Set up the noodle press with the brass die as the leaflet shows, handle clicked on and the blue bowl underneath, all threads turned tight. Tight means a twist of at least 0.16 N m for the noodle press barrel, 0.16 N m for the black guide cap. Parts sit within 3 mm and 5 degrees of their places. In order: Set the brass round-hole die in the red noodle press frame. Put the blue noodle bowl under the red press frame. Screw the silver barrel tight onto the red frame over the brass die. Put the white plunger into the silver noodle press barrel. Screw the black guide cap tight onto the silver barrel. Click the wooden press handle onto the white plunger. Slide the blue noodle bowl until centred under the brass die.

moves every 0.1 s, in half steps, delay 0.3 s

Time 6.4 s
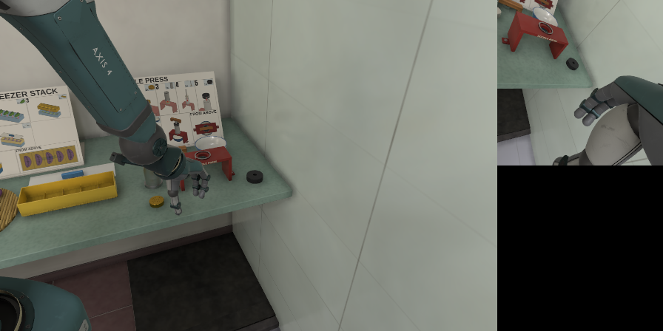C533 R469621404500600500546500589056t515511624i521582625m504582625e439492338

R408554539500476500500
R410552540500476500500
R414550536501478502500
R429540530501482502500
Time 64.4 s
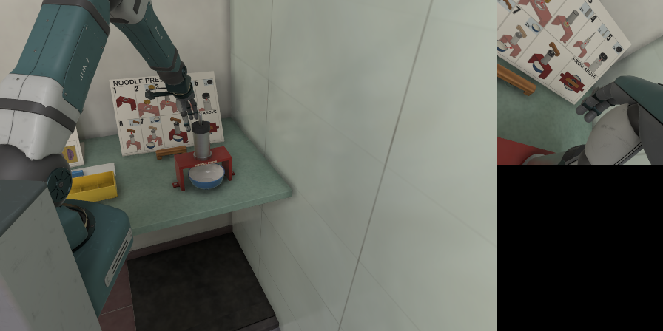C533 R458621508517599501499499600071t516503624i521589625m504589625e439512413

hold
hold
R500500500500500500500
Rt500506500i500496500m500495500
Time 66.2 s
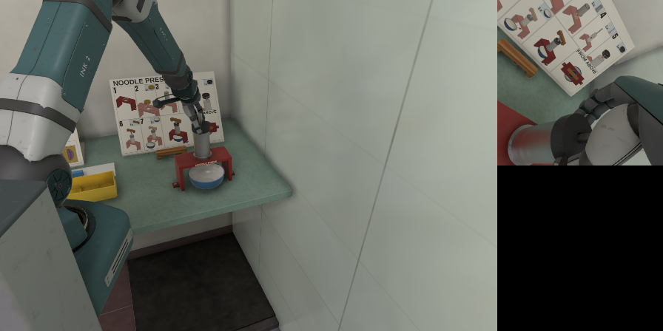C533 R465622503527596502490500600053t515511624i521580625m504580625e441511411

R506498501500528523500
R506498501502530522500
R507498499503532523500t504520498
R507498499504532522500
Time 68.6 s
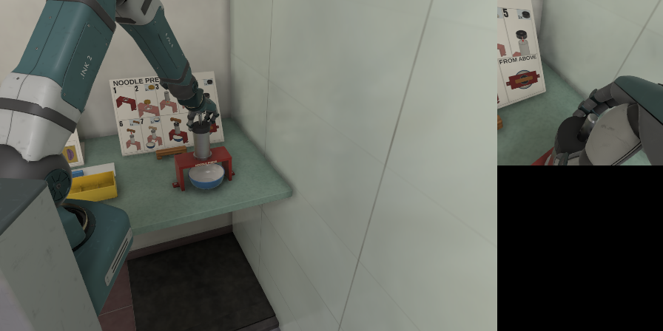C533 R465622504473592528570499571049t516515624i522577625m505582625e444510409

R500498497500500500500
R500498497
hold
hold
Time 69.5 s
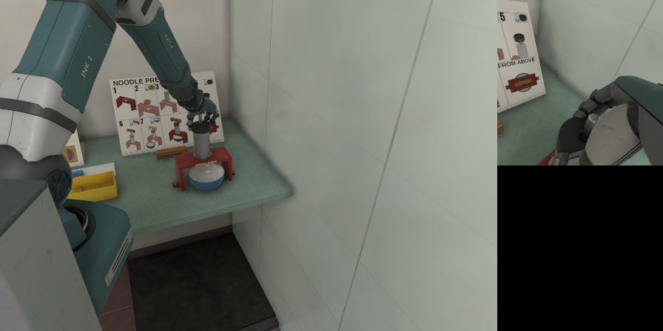C533 R465622505472591530572499570049t515516624i521577625m504582625e444510409

R500486497499498498500t500496500i500505500m500505500
R496480505498496497500t500488500i500512500m500510500
R481486525498488494500t500491500
R468496543496478488500i500506500m500502500
R459506552495472484500t500499500
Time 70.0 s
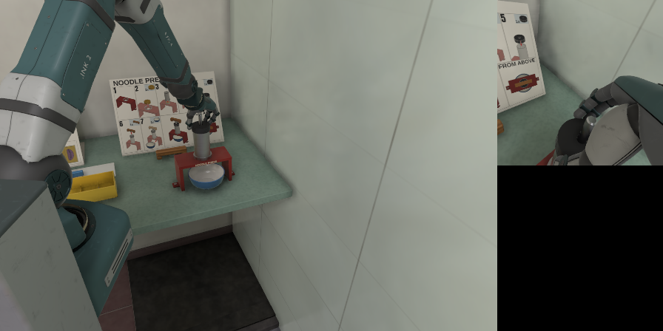C533 R465620504472591529571499570057t515512624i521582625m504586625e444509409

R457514552494470482500i500499500m500497500
R460516546495470481500
R463518544495470481500
R465520543495470481500
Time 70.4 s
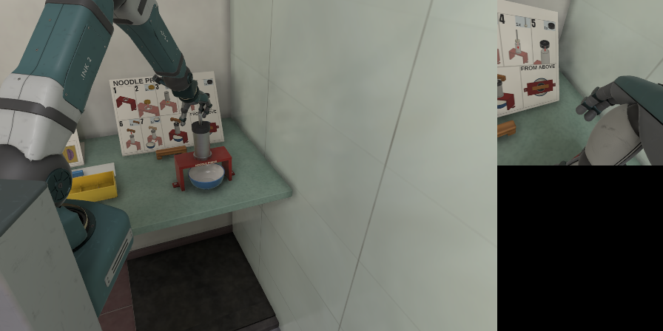C533 R458620513476595522558496581071t515504624i521590626m504591625e441512412

R467522539497470480500
R468524537497470480500
R469526535497470480500
R470528533497470480500
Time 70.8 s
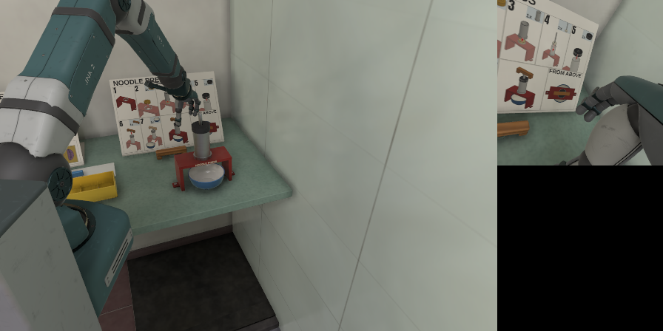C533 R450624523487598513537493593071t515504624i521589626m504590625e438519419

R470530533496470478500
R472532532497470480500
R472536532497470480500
R473540531497470480500
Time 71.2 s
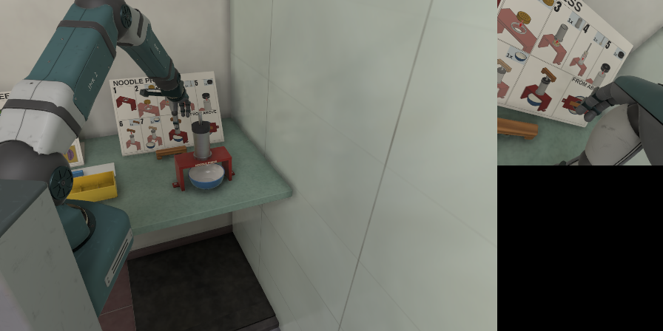C533 R444630530501600508513492599071t515504624i521589626m504590625e436527425

R477546528497472480500
R478554527497472480500
R478560524498472481500
R485556519499478483500
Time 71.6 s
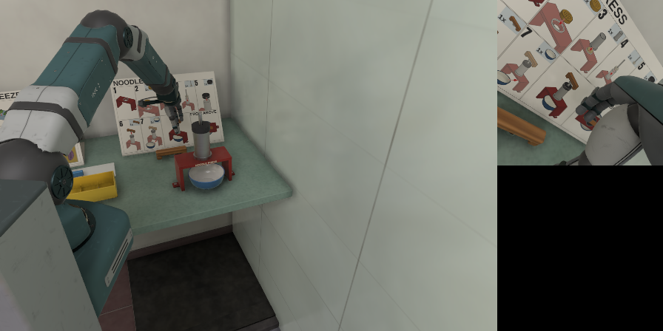C533 R439638537515599507489495599071t515504624i521589626m504590625e433538431

R493546511499484488500
R495526504501492494500
R497508500
hold
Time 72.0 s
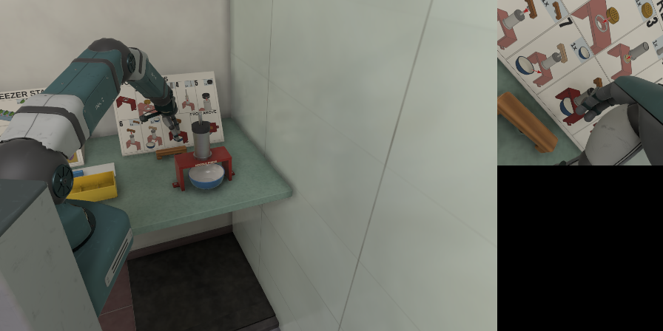C533 R436650542527596509470500595071t515504624i521589626m504590625e430552435

hold
Rt500507500i500495500m500494500
R501498502t500513500i500489500m500488500
Rt500513500i500489500m500488500
R497500500t500501500i500497500m500497500
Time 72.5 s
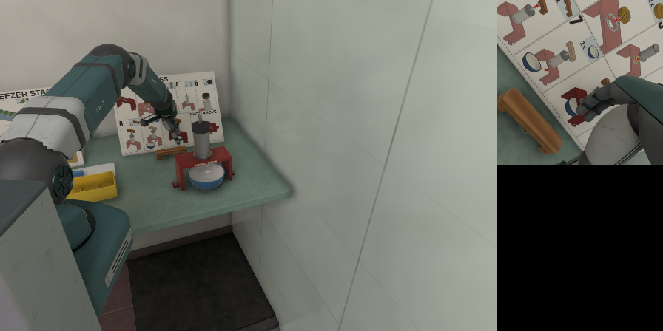C533 R436653542528596510468500595071t515504624i521589626m504590625e430555436

R487506500500498500500t500511499i500493499m500496499
R474514500500496500500t500502500i500495500m500496500
R470528501500496500500t500503500
R470538501500496500500t501511498i500492499m500495499
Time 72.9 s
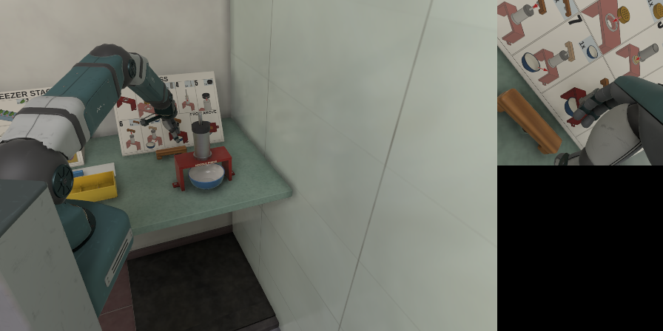C533 R436652542528596510468500595048t515515624i521579626m504579626e430555436

R480550500t502528492i499482495m500490497
R490556500t500498500i500502500m499500500
R497548500500500500500t499489502m500503501
R500532500
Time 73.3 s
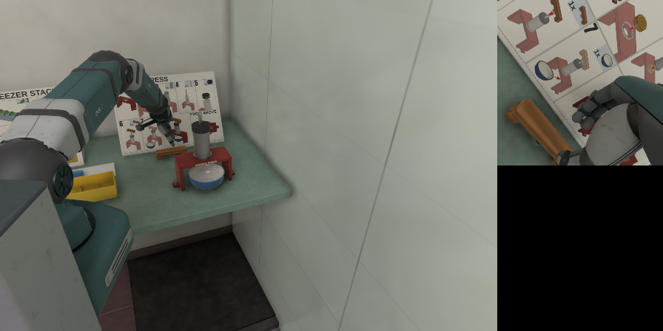C533 R430658542528596510465500594038t515521624i521573625m504574625e427560437

R500516500
hold
hold
hold
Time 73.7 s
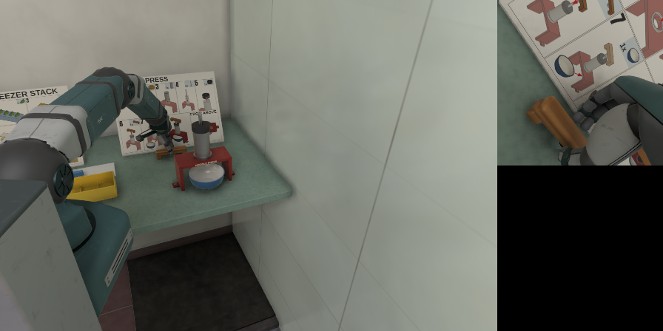C533 R429668543527596510465500594037t515521624i521574625m504574625e427569437

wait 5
Rt500505500i500495500m500495500
R498500501
hold
R500500500t500504500i500495500m500495500
hold
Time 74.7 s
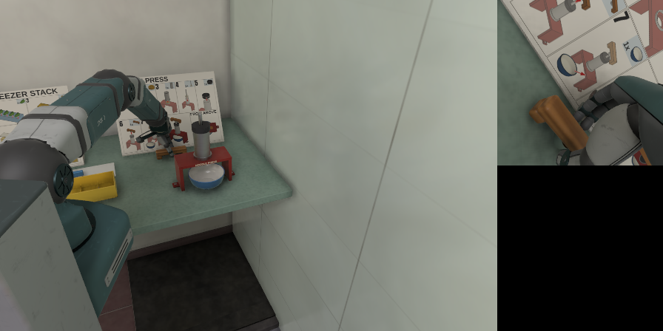C533 R429669543527596510465500594038t515520624i521574625m504573625e427569437

Rt500503500i500496500m500495500
Rt500503500i500495500m500495500
Rt500504500m500495500
Rt500499500i500498500m500501500
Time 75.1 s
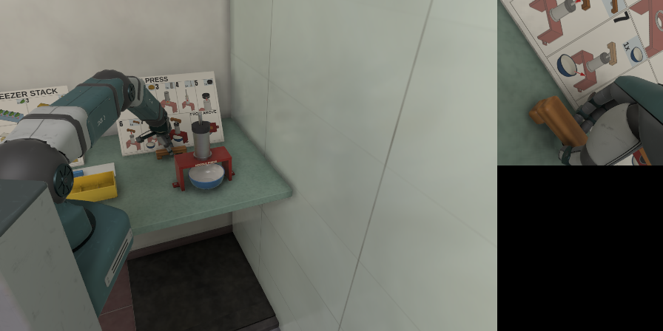C533 R429669543527596510465500594027t515525624i521567625m504567625e427570437

Rt501515496i499492497m500496498
Rt503530489i499483493m500491495
Rt505540482i499476489m500486494
Rt505538483
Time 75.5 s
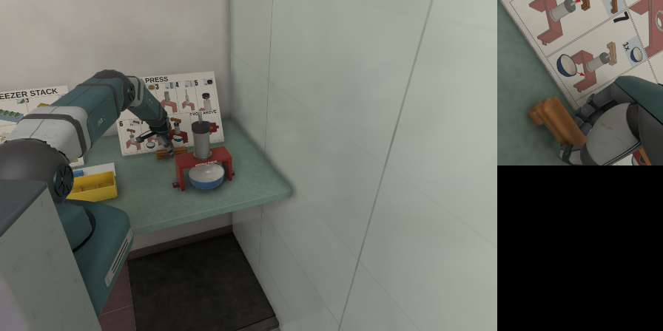C533 R429669543527596510465500594023t515526625i521564626m504564626e427570437

Ri499475489m501486494
hold
hold
R503480500
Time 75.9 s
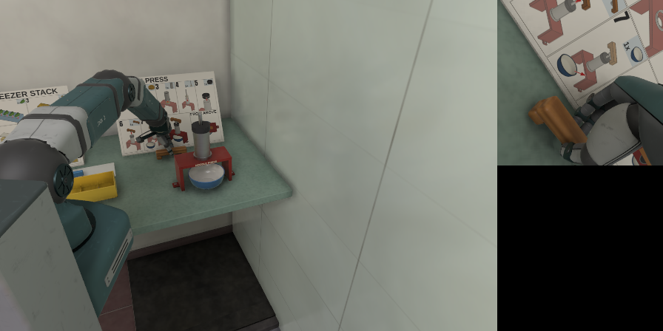C533 R429669543527596510465500594019t515529624i522563625m504564625e427570437

R506458498
R513432495500502500500t503538482m500488495
R521416488500504500500
R527406486500504500500
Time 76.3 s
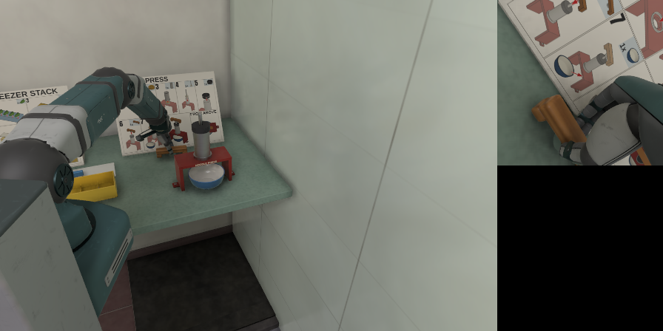C533 R429666543527596510465500594019t516528624i518563625m505562624e427568437

R530404484500504500500
R534404479498506501500
R537406476498506501500
R537408473497506500500t502538482
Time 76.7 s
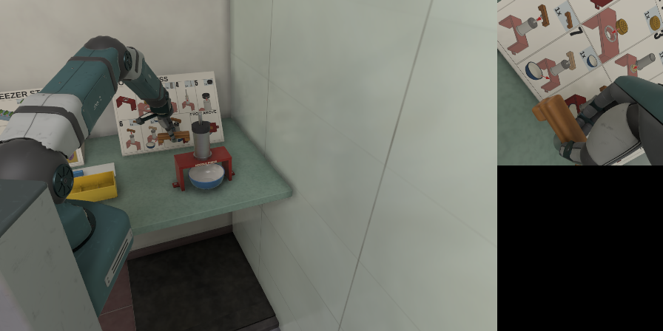C533 R434647540528596510467499595019t516529624i517563625m504562625e429551435

R539410472499506498500
R543412467500506500500
R543416461500508500500
R547420456498508501500
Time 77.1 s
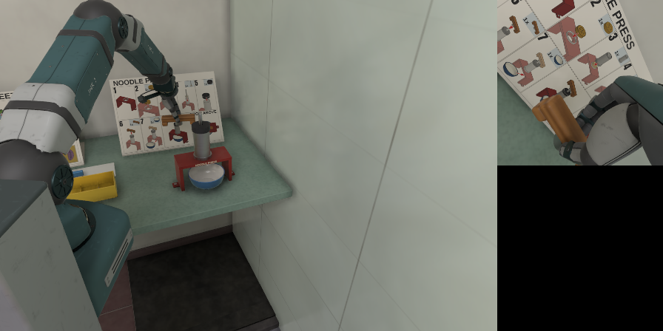C533 R441627535528596508472500596019t516529624i517563625m504562625e432533429

R547424450497508500500t502537482
R550434443500510500500
R552446434500510500500
R552464427497510500500
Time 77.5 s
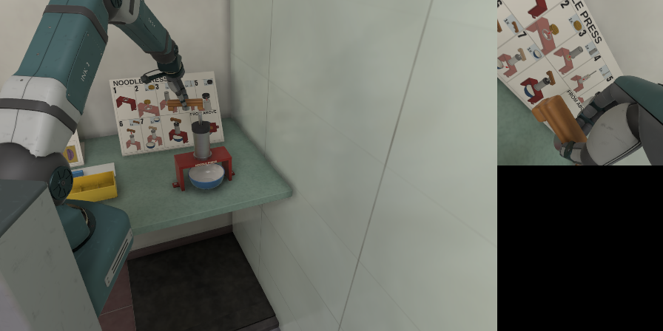C533 R451609526528596507477500597019t515529624i517563625m504562625e435518419

R547484427497510500500
R537502440500508500500t501537483i502474489
R525512458500506500500
R513512477i500475490
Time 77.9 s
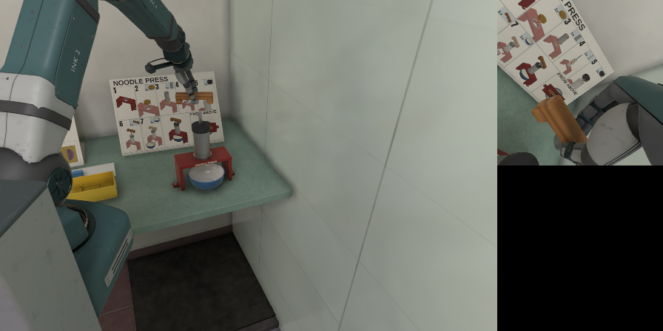C533 R461599511529596505485500599019t515529624i517563625m504563625e437506406

R505504494t506537483i494481492m500484493
Rt512537483i493485493m500482492
hold
R500502500498502501500t515536484i496481492
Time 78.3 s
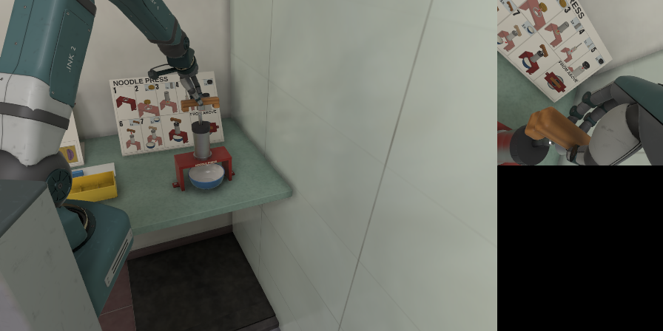C533 R465600503529596504488499599017t506529623i528558624m505566626e438502401

R497506500501506504500
R494510499502508506500t514536484i496479491
R496514498501506504500t513537483i498477489
R497516500
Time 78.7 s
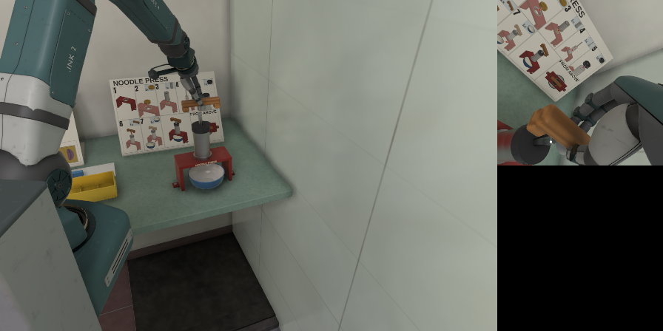C533 R465601503528596503489500599019t508530623i523562625m505565626e439502401

R499516498i501475489m499487494
R499518498500500500500
R500518500t503539482m500490495
R500520500
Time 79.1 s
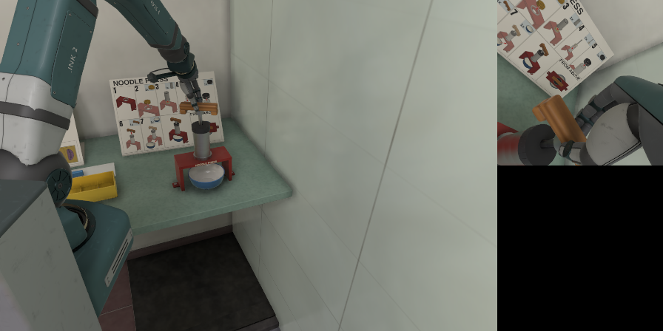C533 R464604503526597503493499600019t518528624i518563625m505561624e439502402

R499520498
R498520497t502537482i502473488
R499520498
hold
